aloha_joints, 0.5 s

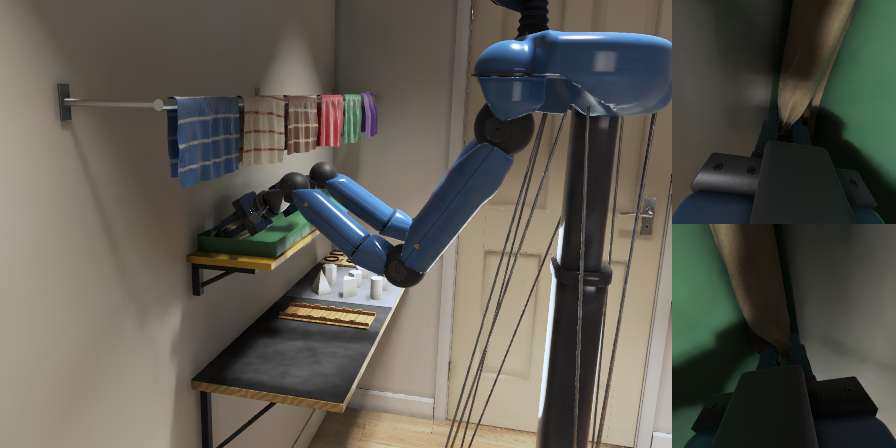R joints -12 25 100 -11 -69 -79, 727 -125 1119, 84 -1 -54, 54 -2 84, 19. L joints -13 26 98 -11 -68 -80, 732 109 1118, 84 -1 -54, -54 2 -84, 20. Torso joints 738. Base. Camera 106 1441 1468, 24 -95 -22, -97 -25 2
[-0.221, 0.454, 1.716, -0.186, -1.190, -1.397, 0.21, -0.201, 0.434, 1.746, -0.197, -1.196, -1.372, 0.21, 0.738, 0.000, 0.000, 0.000]

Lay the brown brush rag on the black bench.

[-0.215, 0.432, 1.778, -0.178, -1.229, -1.410, 0.24, -0.194, 0.413, 1.806, -0.188, -1.236, -1.388, 0.23, 0.738, 0.000, 0.000, 0.000]
